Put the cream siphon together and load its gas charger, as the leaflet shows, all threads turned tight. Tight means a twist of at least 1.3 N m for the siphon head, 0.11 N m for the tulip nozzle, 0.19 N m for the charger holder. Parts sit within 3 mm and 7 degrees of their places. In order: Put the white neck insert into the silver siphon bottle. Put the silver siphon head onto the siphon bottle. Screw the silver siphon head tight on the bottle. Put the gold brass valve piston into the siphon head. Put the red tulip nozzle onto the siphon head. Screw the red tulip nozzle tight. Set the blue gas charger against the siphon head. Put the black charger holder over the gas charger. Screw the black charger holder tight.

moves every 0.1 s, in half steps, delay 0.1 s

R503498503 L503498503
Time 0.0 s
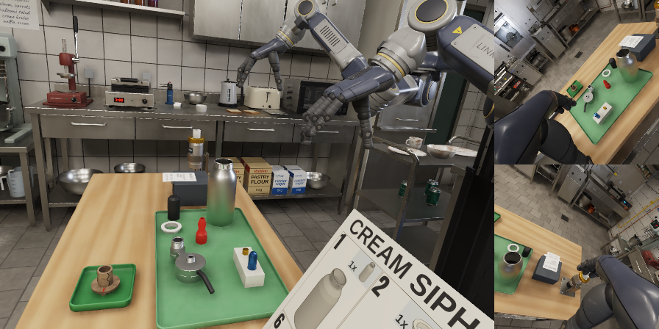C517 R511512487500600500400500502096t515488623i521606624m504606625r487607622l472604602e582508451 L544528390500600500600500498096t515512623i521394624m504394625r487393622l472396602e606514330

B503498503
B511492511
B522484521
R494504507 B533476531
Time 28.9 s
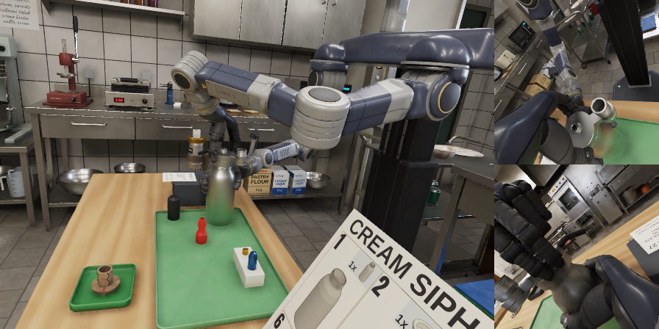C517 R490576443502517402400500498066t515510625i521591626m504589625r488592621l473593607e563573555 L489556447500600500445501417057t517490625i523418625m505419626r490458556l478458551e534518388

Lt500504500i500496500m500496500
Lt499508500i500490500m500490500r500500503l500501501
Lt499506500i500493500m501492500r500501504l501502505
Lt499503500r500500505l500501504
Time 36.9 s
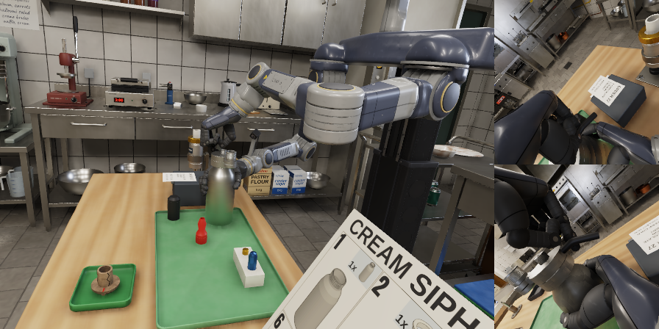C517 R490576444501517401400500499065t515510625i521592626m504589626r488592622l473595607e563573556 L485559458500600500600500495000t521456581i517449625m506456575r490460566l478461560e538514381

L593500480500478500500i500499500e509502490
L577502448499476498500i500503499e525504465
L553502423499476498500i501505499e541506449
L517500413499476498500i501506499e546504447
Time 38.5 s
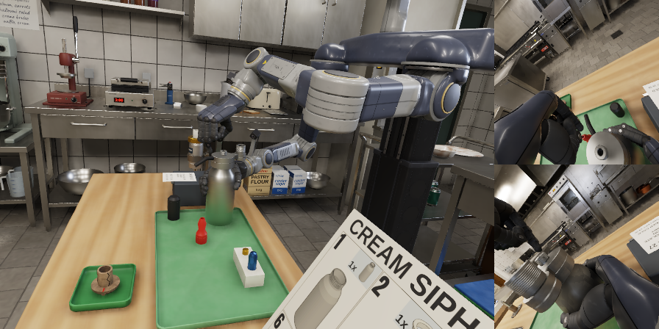C517 R490576443502517402400500498065t515510625i521592626m504589626r488592622l473595607e563573556 L483549438500600500584500554000t521456581i517450624m506456575r490460566l478461560e538509381

L528484536499422498500i500500501e459424586
L528488535499426498500i500502500e469430584
L525490527498438501500e481442571
L516494513498464501500e492466541
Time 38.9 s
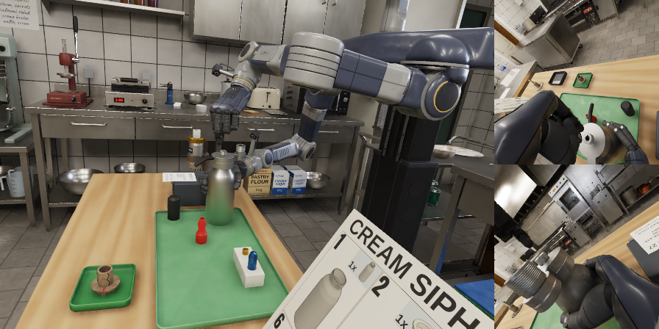C517 R490576443502517401400500498065t515510625i521592626m504589626r488592622l473595607e562573556 L488546446500600500545500590000t521456581i517451625m506456575r490460566l478461560e530495397

hold
hold
Rm501493499r499496500 L502500499
hold
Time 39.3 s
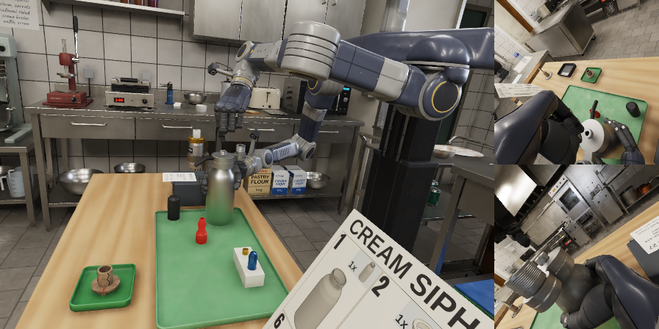C517 R490576443502517402400500498065t515510625i521592626m504589626r488592622l473595607e562573556 L489545447500600499535501594000t521456581i517452625m506456575r490460566l478461560e529490402

Lt499499508i499491503m500500504
Lt498508529i500473505m499496522
Lt496533541i502456502m499473542
Lt495551532i506457498m500448543l501500500
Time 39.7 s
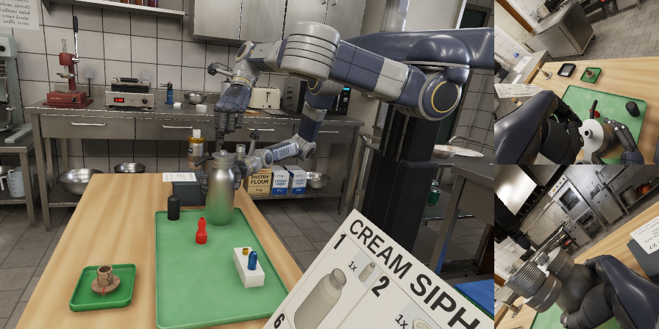C517 R490576443502517402400500498065t515510625i521592626m504589626r487592622l473595607e562573556 L489545447500600499535500594000t520459602i517433629m505455591r490460566l478461560e529490402

Lt497544513i506472496m501450525
Lt498525500i505486497m501466506
Lt499510497i502494498m501484499
Lt500504499
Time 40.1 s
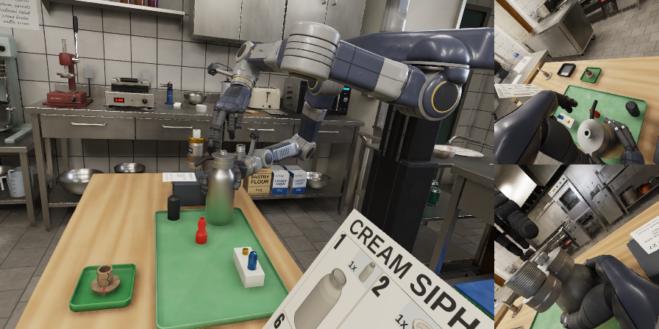C517 R490576443502517402400500498065t515510625i521592626m504589626r487592622l473595607e562573556 L489545447500600499535500594096t515510624i523397625m506399626r490460566l478461560e529490402

hold
Lm500499500
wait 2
L506524498500498500500t499495501i500504500m500506500e502492499
L507548495500496500500e501494502
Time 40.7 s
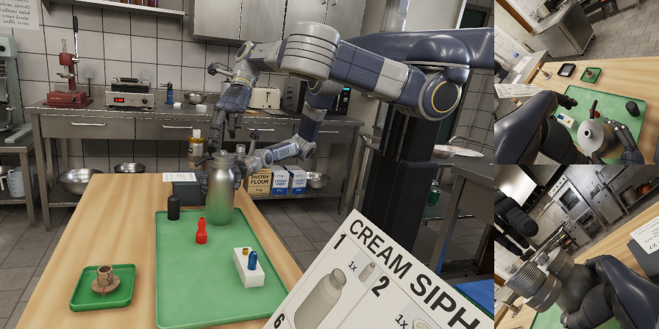C517 R490576443502517402400500498065t515510625i521592626m504589626r487592622l473595607e562573556 L489546447500600500535500594096t515512623i523396625m506394625r490460566l478461560e529490402

L506554498t500495501i500499500m500501500e499502503
L504548499502506499500t500492502i500499500m500501501r500499499l500499499
L502528499500530500500t500499500i501495498m500501500r500499500l501500500
L502508499500550500500i501498499
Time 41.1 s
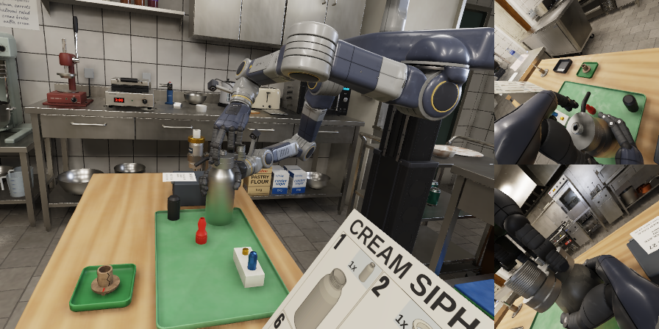C517 R490576444502517401400500498065t515510625i521592626m504589626r487592622l473595607e562572556 L489557446501600500538500592089t515504625i523401626m506398626r490460565l478461559e529491402

L504498499500562500500i500497499r500500501l500500501e521484452
L506498498500568500500t498503499i500496498
L504498500500572500500i501495498e531484440
Ri500491501r501496500l500497501 L504498500502572499500t496504499i501496498
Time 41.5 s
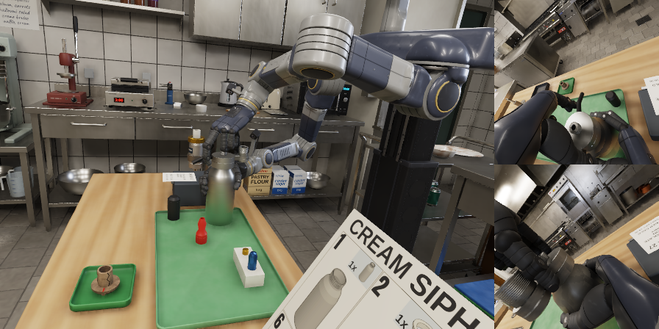C517 R490576443502517402400500498065t515510625i521592626m504589625r487592622l473595607e563573556 L489558446500600499576500565089t518504625i523401626m506400625r490459566l478461560e533489393

L504498499502572499500t495504499e540492436
L504498499501572502500t494505499i501495498
Rl500496502 L506498500501572502500t493505499i501494497e544500441
L506500500500570500500i502494496
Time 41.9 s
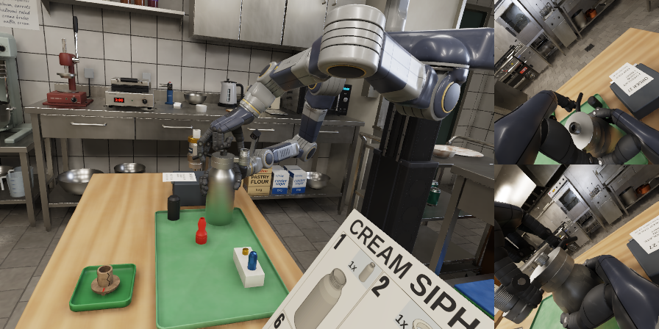C517 R490576443501517402400500499065t515510625i521592626m505589625r488592621l473594607e563573555 L489558446500600499599500517090t519505625i523400626m506400625r490459566l478461560e541487380

R502500499 L504500499500560500500t493504499i502497498
R502500499500498500500m500493499r500496500l500498501 L504502499502550499500t493499500i502499500m500502500
R502500499 L502504499502546499500t493493501i502503502m500505501r500500497l501500498e526510471
R501502497 L502504499501546502500t492491501i503506502
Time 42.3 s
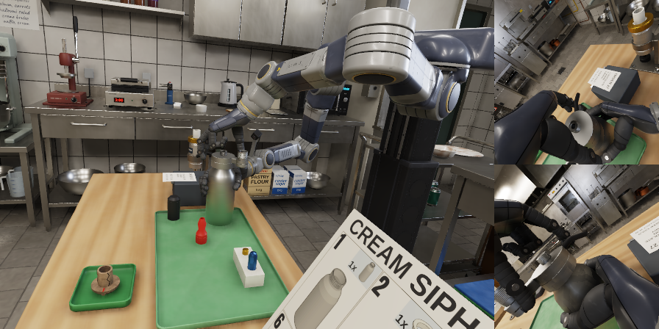C517 R490576443500518402400499500064t515510625i521592626m505587625r488590621l472596607e565574553 L489558447501600500597499477090t524503626i519396624m506401625r490459566l478461560e548489371

R503502497t500526497m499495500r500496500l501496501 L502506499501548502500m500504500r500500497l501500497
R505502496 L505508502500548500500t489499500i505505502m500501500r500500497
R507504495i500490501l501498501 L507508502500548500500t489502500m501499500l500500497e512522485
R506504493t500525497i500489501r500499500l501495502 L507510502500548500500t489504499i506504501r500500497e510526486
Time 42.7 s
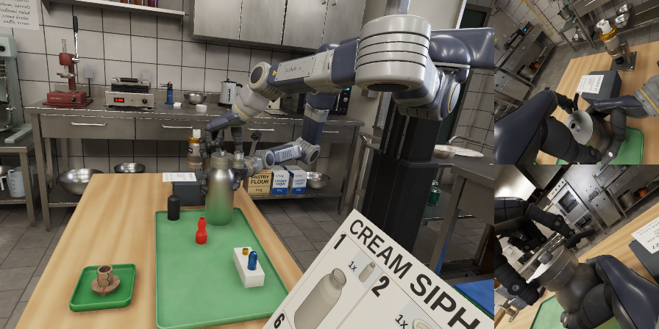C517 R489576442499517402400499501062t516512625i521592626m504585625r488589621l472595607e566575551 L489558446500600500586500449082t525497627i518396625m506404626r490460562l479461557e551491367

R506504493 L506510500500546500500t491506499m500498500r500499498l500499498
R506504493t499522497l501497501 L507512502499542498500t490503499
L509512501499530496500t489503499
Rl501494502 L511512502
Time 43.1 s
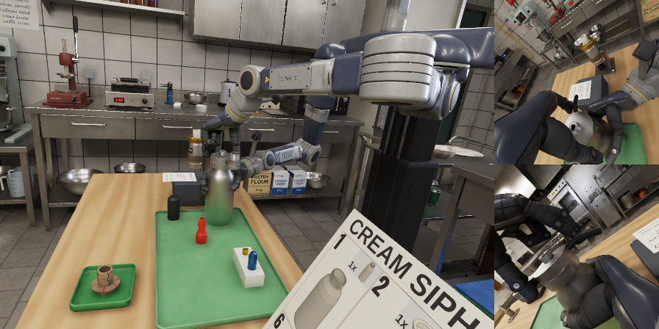C517 R489576441498518402400498502060t516513624i521592626m504584625r488589621l473597606e566575550 L488558446499600501571502429084t528500626i516398625m505403626r491459560l479460554e553496365

Rt498522498m501499500l501491503
Lt489505500i508502501r499500501l500500501
L511512502497512497500t489506499i508501501m501498500r499500502
R508506497t499524497l501494502 L511512502497518497500l500501502
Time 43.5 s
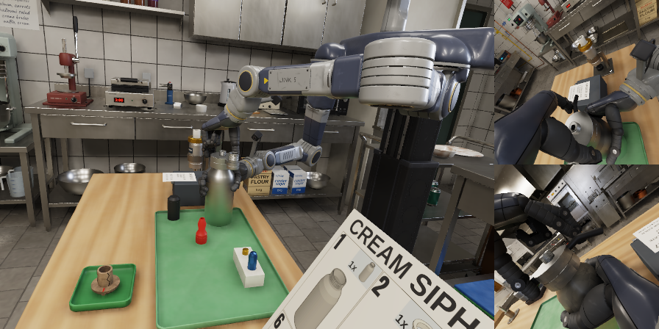C517 R489576440498517402400498502061t516512624i521592626m505584625r488589621l473595607e567576549 L488558446499600501569502428083t527498627i516398625m505403626r490459560l479460555e553497365

R508506493 L512512504499524496500t488502499i507503501m501500500
R510506492 L512514504499526496500t488497500i507506502m501503500l501500500
L513514506497526497500t489490501i507509503m501507500r500499498l501499498
Rt498523498i500491502r500501500l501495502 Lt489495500i508507502m502505500
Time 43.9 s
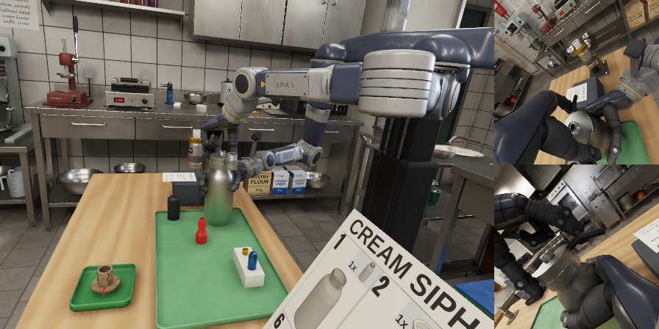C517 R489576440497518402400498503061t516512624i521592626m505583625r488588621l473595607e567576547 L488558446498600502563502422078t527494627i515398625m504403626r490459562l479460556e553501364

Lt489502500i508505502m502501500r500499497l500500498
L515514505t490505499i509504502m502498500r500499497l500500498
Rr500499500 L515514505496512495500t490507499i509503501m502497500l500499498
Lt490508499i509502501m502497500r500501500l500499500
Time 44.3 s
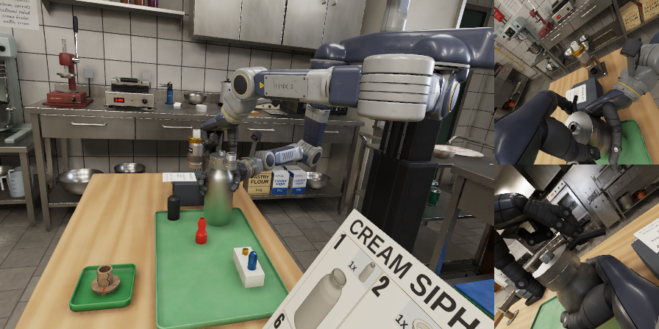C517 R488576440497518402400498503063t516511624i521594626m505583625r488589621l473596606e567576547 L488558446498600502561503420077t525494627i515399625m505405626r490458558l478460553e553502364

Lt490509499i509501501m502497500r500501502l500500501
L517512505494508496500t491509499i507500501
Rt499525497i499488501m500499499r500501500l501493503 L516510503494490496500t491510498m501496499r500500502l500500502e494478507
R511504494 L514504503496472495500t491513497i507499500m501494499r500501505l500500503e493454511
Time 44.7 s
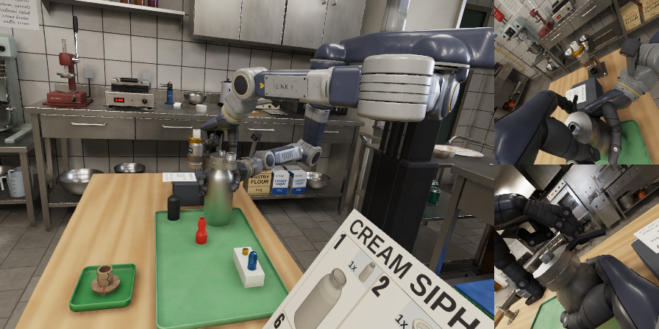C517 R489576440498518402400498502063t516511624i521594626m505583625r488588621l473596606e567576548 L488559446498600502562503422081t524496627i515397625m505403626r490459559l478459554e553502364

Rl500498501 L510498505496460495500t492513497i506499500m501494500l501502505
Ri499491501r500499500l501495502 L508492505496458495500t495510497i505499500m501495500r500499503l501502503
L504474505497468499500i505500500r500500502l501501503
R509504497t499523498l501495502 L503456501498480501500i504500500
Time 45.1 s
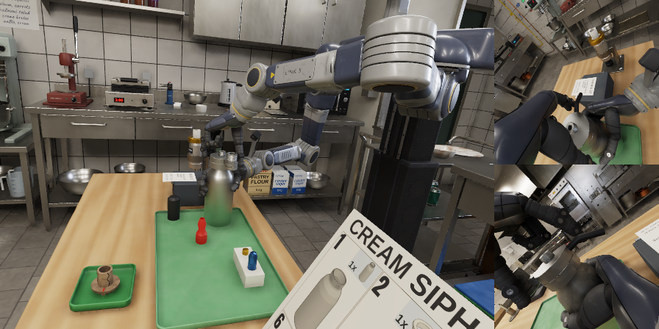C517 R489576439500518402400498500061t516512624i521593626m505584625r488589621l473598605e565576549 L489557446500600500583500444096t515510624i522396625m506396625r490459564l479461558e553491366

L502448499i502500500l500500501e505464507
L504450500499498498500r500500501
Rm500498500l501497501 L503468501i499500500
L502488499
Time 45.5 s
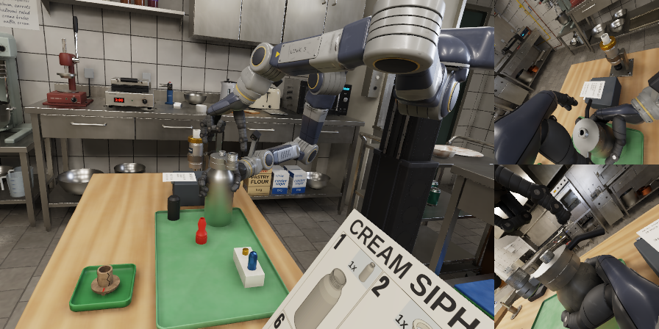C517 R489576439501518402400499499061t515513624i521594625m505584625r488589621l473598605e564575551 L489547447500600500586500449096t515511623i524396625m506396625r490459566l479461560e554484367

hold
Ri499488502l500492504
Rl500489504
Rl500494503
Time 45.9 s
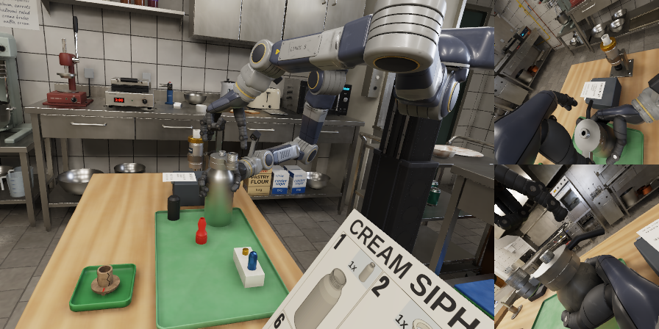C517 R489576439501517402400499499062t515513624i521594625m505584625r488589621l473598606e563574551 L489546446500600500586500449096t515511623i524396625m506396625r490459566l479461560e554483367

Rl500498501
Rl501492503 L504500499
Rl501494502
L502500499
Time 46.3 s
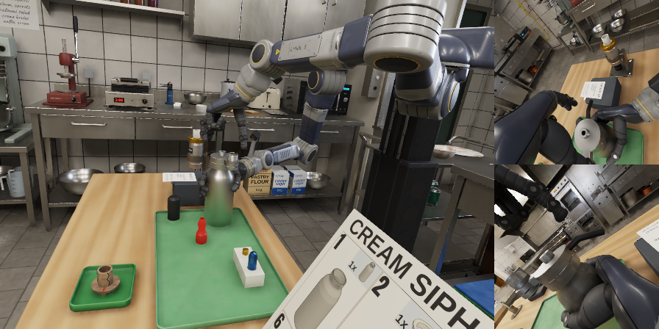C517 R489576439501518402400499499062t515512624i521594626m505584625r488589621l473598606e563574551 L489547446500600500586500449096t515511623i524396625m506396625r490459566l479461560e554483367

Rt500523498l500498501
Rl500491504
hold
Rl501494502
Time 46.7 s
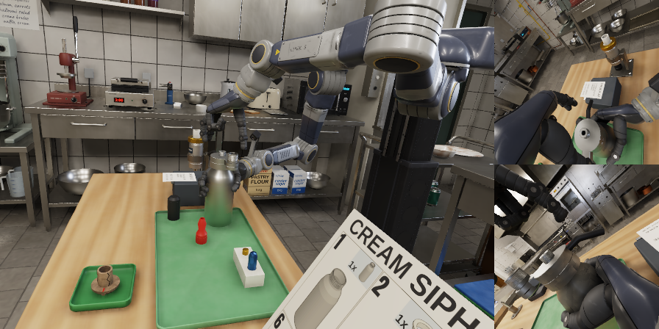C517 R489576439501518402400499499062t515512624i521594626m505584625r488589621l472598606e563574551 L489547446500600500586500449096t515511623i524396625m506396625r490459566l479461560e554483367

Ri499489501r500501500l501493503
hold
Ri499490501r500499500
hold
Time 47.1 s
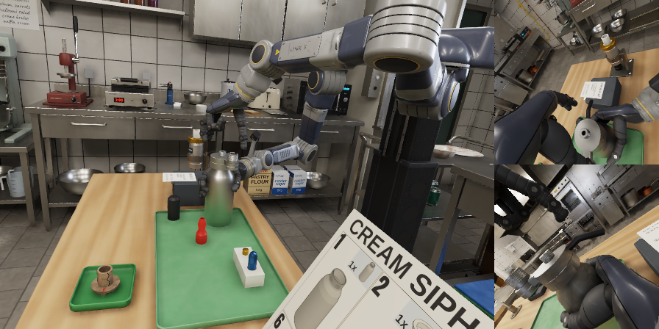C517 R489576439501518402400498499062t516511625i521593626m505583625r488589621l473598606e563574551 L489547446500600500586500449096t515511623i524396625m506396625r490459566l479461560e554483367

hold
hold
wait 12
Rt499524497r500501500l501492503 L510490481t500495501i500503501m500503500
L518484457500504500500t500484501i500513501m500511500e538520465
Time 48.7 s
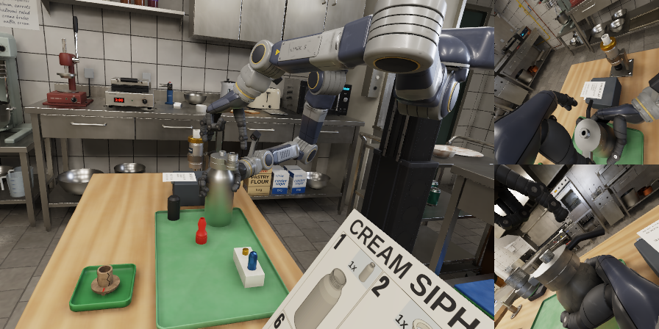C517 R489576439501518402400498499062t516511625i521593626m505583625r488588621l473598606e563574551 L489547446500600500586500449096t515511623i524396625m506396625r490459566l479461560e554483367

Rr500499500 L529486429500506500500t500484501i500514500m500512500e560540448
Rr500498500l501495502 L535494410500508500500t500487500i500510499m500512500e577540444
L537506403500508500500t500486500i500510500m500512500e586538449
Rt499522498m500498499r499500500 L537520405500508500500t500485500i500513500m500512500e587542457
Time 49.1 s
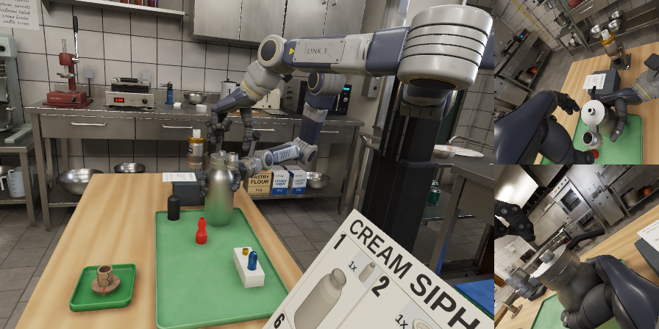C517 R489576439501518402400498499061t516513624i521593625m505584625r488589621l473597606e563575551 L495544432500600500584500446070t515494624i523411625m506409625r490459566l479461560e567489358

L535536410500510500500t500487500i500512500m500512500e581552466
L531548416500510500500t500490500i500512500m500512500e574554475
L528564426499510498500t500493500i500510500m500512500e560556484
Re499502498 L525576435499510498500t500496499i500503499m500503499r500500499l500500499e548558493
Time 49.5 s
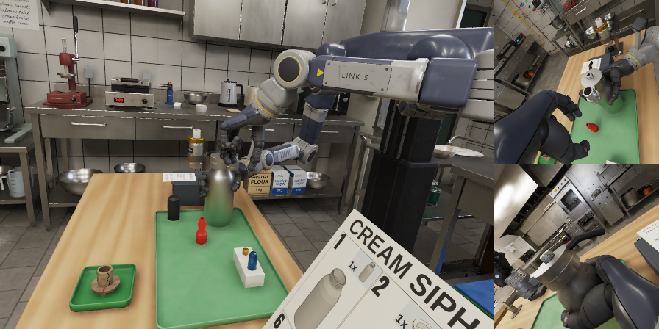C517 R489576439501518402400498499061t516513624i521593625m505584625r487589621l473598605e563575551 L502552412499600500580501440038t515478624i523426625m506425625r490459566l479461560e585500350

Rr501499500l501492503 L520586450500510500500t500501500i500503500m500502500r500501500l501500500e539558496
L516592462498510501500t500496499i500503499m500503499
L511596472498508501500t501484496i499509498m500509498r500500498l500499498
Rl500495502 L508598482500508500500t500498500i500501500m500501500r500499500l500499500e508558510
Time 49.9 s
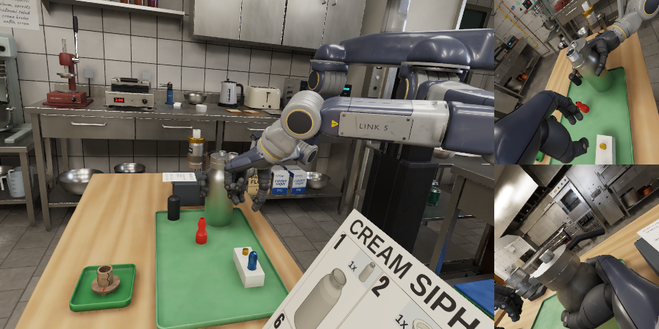C517 R489576439501518402400498499061t516512624i521593625m505584624r488589621l473597606e563575551 L506570400500600500575500434028t515474624i523432625m506431625r490460566l479461559e595513349

Rl501488504 L505584492500506500500t501492498i500504500m500504499r500499499l500500499
L503564497498504501500t500508502i501496501m500497501r500500501l500500501
L502534499m500498501
Ll500500501
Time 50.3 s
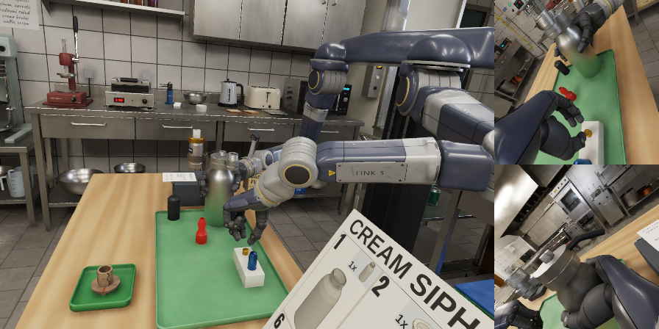C517 R489576439501518402400498499061t515512624i521593625m505584624r488589621l473596606e563574551 L507589397500600500572500431015t516466622i523436624m506435624r490459565l479461559e596524351

hold
L501498502
L501500502
L500508500
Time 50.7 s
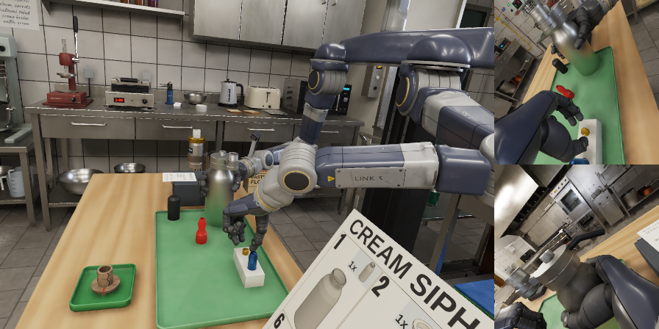C517 R489576439501518402400498499061t516512624i521593625m505584624r488589621l473596607e563574551 L507590397500600500572500431026t515473624i524432625m506433625r490460566l478461559e596525351

L498516501
L499518503
L501514502
L503508501
